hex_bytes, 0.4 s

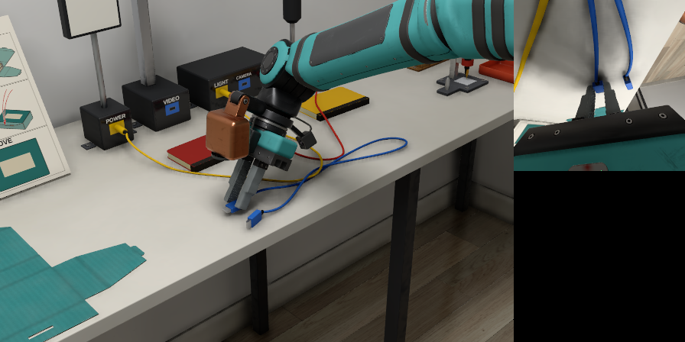R -52 580 967, -42 82 -39, 68 0 -74, 17. Camera 600, -2 48 88, 100 3 0

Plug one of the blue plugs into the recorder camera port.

7C16F14D59157FF994EC9
